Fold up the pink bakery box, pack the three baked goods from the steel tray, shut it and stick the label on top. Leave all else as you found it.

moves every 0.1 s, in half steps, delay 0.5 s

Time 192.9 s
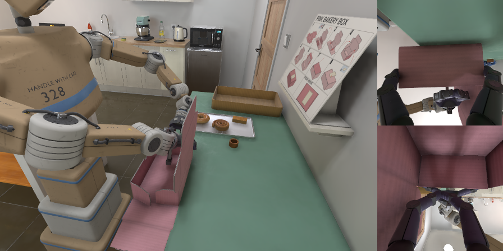C531 R493617420521553582403500525000t500496645i500507647e437554329 L486629424482545412598500480126t500589636i500413638e456561511

Rt500513494i500481491
R496500502t500513494
R496498502
R496496502t500513494
R491480499
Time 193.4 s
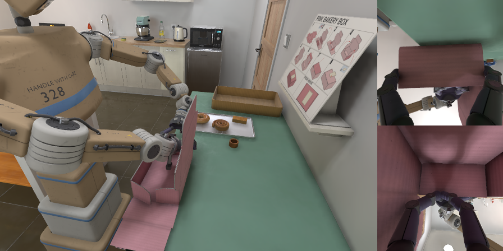C531 R493622419521553582403500525000t500494646i500506646e436557330 L486629424483545412598500480126t500589636i500413638e456561511

R488466497
R491462504
R496472511i500481490
R499490513
R501506510
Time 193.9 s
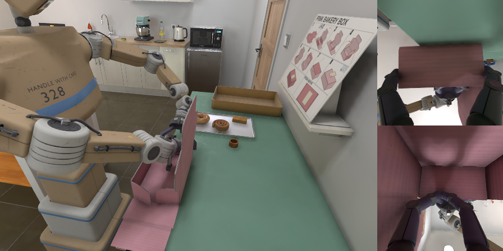C531 R493622419521553582403500525000t500495646i500506646e436558330 L486629424483545412598500480126t500589636i500413638e456561511

R498516503
R497522498
R496526495
R494536494
R493542491
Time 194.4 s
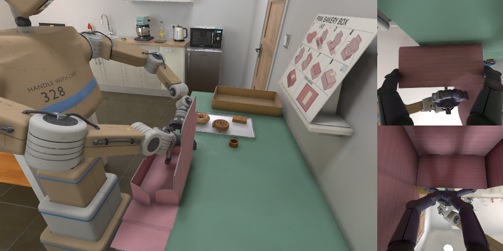C531 R492617421521553582403500525000t500495646i500506646e436554329 L486629424482545412598500480126t500589636i500413638e456561511

R493546489495500504500
hold
R493546489
hold
hold
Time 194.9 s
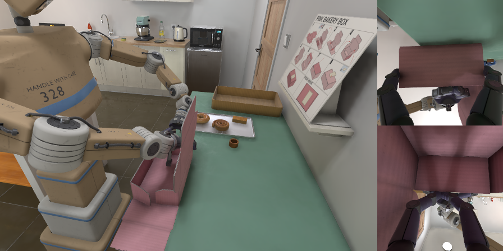C531 R492619422522550584403502524000t500496645i500506646e436557331 L486629424482545412598500480126t500589636i500414639e456561511

R492534490 L499498497t500494504i500507504
R492522490 Lt500498501i500502501
R492514493 Lt500501499i500499499
R493508496 L498496499t500504497i500497498
R493504496496502502500 L499494506t500505495i500495497
R493498496 L500492512t500509493i500485491
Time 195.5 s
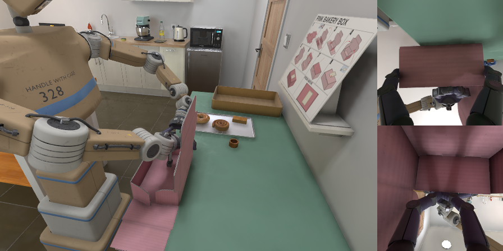C531 R492619422521549584403502524000t500496645i500507646e436558332 L486629424482545413598500480126t500589635i500414639e456561510

R494486494 L501490522i500487492
R492472490 L502488532t500505496
R480460479497500501500t500510495i500483492 L498482538i500498498
R468458463t500512494i500481491 L494480543t500502499
R463468453496500502500i500480490 L486476536
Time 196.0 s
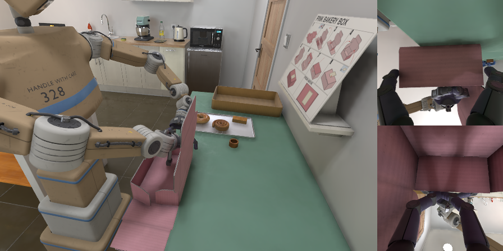C531 R492619422521552583403501525000t500496645i500507646e436557331 L487629425482545413598500480126t500594631i500409635e456561511

R467476450496500502500 L481476528e492478525
R479486469 L486484515
R489494487
R497498498t500509496i500484493
Rt500502499i500495498
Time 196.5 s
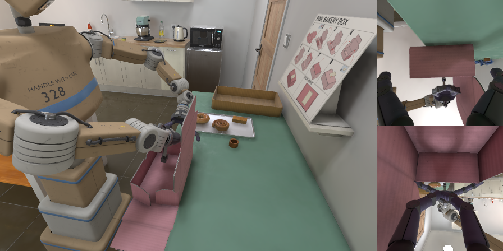C531 R488612417521554581403500525000t500496645i500507646e436551324 L487625434483545412598500480126t500601626i500398629e454558517

Rt500501499i500496498 L497496498
Ri500496498 Lt500496503i500504503
Lt500488511i500512510
Lt500479516i500522515
Lt500478515i500523514
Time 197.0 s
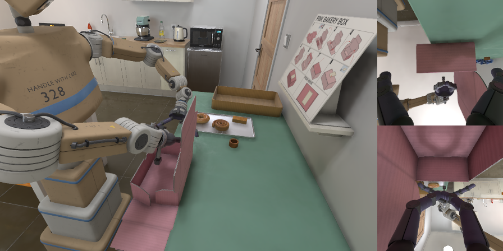C531 R485610411521556580403500525000t500495646i500507646e433548316 L485623437482545412598500480126t500602626i500398629e453555521

Lt500485509i500517509
Ri500496498
hold
hold
R491496476t500501499i500497499e495490485 L491458495508492498500t500494500i500507500
R484494451499502502500t500492501i500506501 L488424486515486497500t500488500i500513500
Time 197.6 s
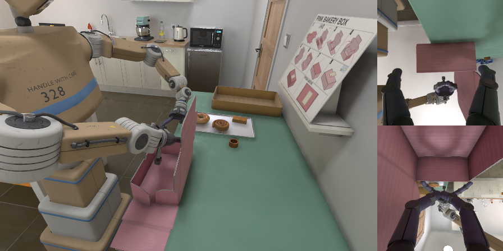C531 R485610412521556581403500525000t500494646i500507646e433548316 L485623437482545412598500480126t500582642i500417642e453555521

R476492423497504505500t500476502i500523502 L486426464517488498500t500489500i500512500
R471492404496504507500t500468500i500533500 L488452437514492499500t500491500i500511500
R469492396498502508500t500474499i500527499 L494478415513496498500t500493500i500512500
R468490393498502508500 L497492403511496497500t500495500i500512500
R467492397498506508500 L493502401513494498500t500495500i500512500e539494426
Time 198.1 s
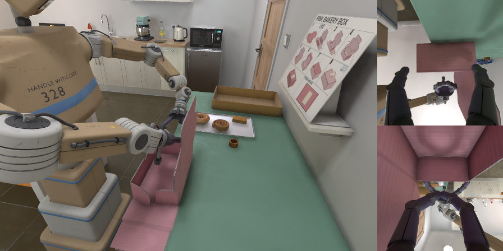C531 R484610410521556581403500525000t500494646i500507646e433547315 L485621436484547413598500482126t500573646i500428647e452553523

R462496399498510508500t500499500i500502500 L489508403517490498500t500493500i500512500
R457504400499518513500 L487516404524486498500t500492500i500511500
R453510403500528516500t500501500 L486526406529484498500t500492500i500505500
R451514409501532519500i500499500e427496450 L486536417529484498500t500492500i500504500
R450518415501534519500 L488550430528484500500t500492500
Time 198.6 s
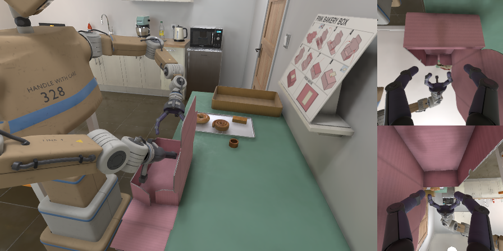C531 R477608386520559578404495529063t500459646i500539647e422543298 L483610420491558419599500489093t500557646i500448647e456546518

R451526429500542512500 L491566448523488500500t500503500
R447536441499552502500 L493576464517492498500t500494499i500515498e495530414
R446542457497560494500 L494568483510494499500t500496500i500501500e492530442
R447548469494564490500 L497554494505496499500i500497500e492530463
R448550474495566488500 L497542501503498499500t500498500
